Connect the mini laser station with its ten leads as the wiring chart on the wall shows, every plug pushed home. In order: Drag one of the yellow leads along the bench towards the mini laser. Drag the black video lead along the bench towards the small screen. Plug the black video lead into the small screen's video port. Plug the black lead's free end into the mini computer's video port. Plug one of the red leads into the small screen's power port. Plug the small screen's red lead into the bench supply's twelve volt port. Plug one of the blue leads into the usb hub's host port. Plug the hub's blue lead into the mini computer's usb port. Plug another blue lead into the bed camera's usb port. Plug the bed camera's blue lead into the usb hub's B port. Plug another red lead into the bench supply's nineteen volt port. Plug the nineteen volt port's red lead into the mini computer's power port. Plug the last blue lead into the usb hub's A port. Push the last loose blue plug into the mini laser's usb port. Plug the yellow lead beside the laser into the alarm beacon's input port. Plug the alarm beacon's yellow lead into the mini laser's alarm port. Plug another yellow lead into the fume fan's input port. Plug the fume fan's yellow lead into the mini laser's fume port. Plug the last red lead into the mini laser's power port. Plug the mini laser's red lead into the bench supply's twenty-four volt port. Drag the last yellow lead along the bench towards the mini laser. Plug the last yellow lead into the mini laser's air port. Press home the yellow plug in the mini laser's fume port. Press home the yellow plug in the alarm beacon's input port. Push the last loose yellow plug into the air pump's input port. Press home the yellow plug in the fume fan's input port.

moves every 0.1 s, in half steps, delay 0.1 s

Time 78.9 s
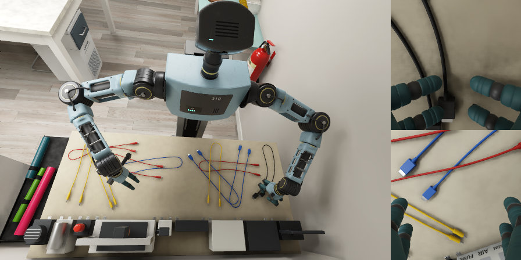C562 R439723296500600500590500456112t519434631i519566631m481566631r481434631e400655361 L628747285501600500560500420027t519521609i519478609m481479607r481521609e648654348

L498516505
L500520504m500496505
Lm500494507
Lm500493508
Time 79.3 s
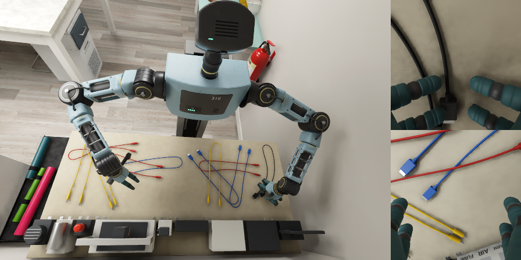C562 R439722297500600500590500456112t519434631i519566631m481566631r481434631e400655361 L627748285500600499560499420027t519521609i519478609m481482605r481521609e648654348

L503516501m500492510
Lm500490510
Lm500489511
L503512501m500488512
L503500501m500487513
L503488501m500486513
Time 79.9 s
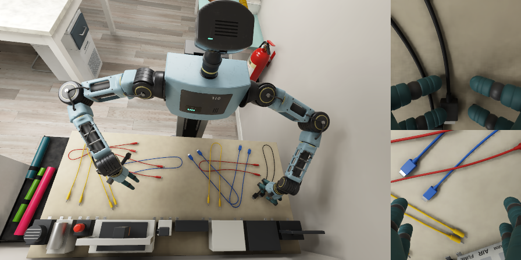C562 R439722297500600499590500456112t519434631i519566631m481566631r481434631e400655361 L627748286500600499560499420027t519521609i519478609m481483604r481521609e648654348

L498488505m500485512
L495494512m500486509
L493506512
L496514506m500500499
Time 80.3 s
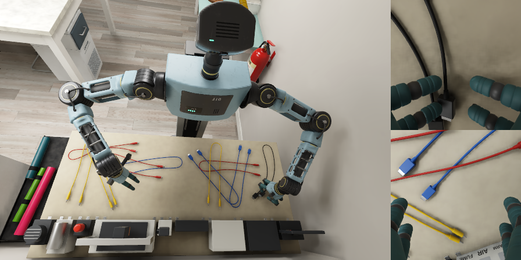C562 R440723296500600500590500456112t519434631i519566631m481566631r481434631e400655361 L627746286500600500560500420027t519521609i519478609m481473615r481521609e649653349

L499518503m500506495
L499524503m500507494
Lm500507495
L502516499m500507496
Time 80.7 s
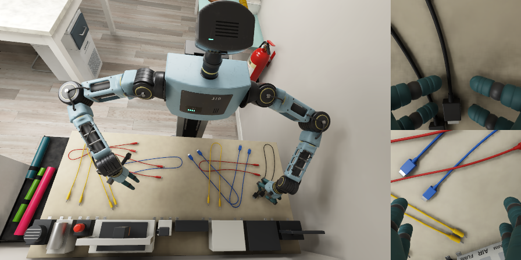C562 R439722297500600500590500456112t519434631i519566631m481566631r481434631e400655361 L626748287500600500560500420027t519521609i519478609m481473612r481521609e649654348

Lm500506498
L505508497
Lm500504501
Lm500502502
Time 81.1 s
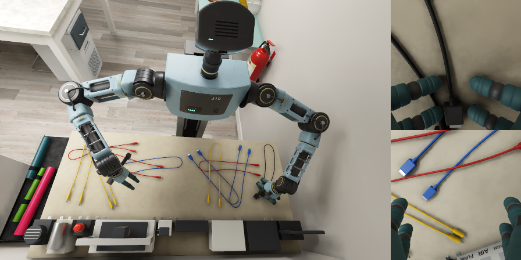C562 R439722296500600500590500456112t519434631i519566631m481566631r481434631e400655361 L626749287500600500560500420027t519521609i519478609m481479606r481521609e648655348

hold
Lm500500503
Lm500500504
L504506500500498500500t500495500i500505500m500498503r500496500
Lr500495500
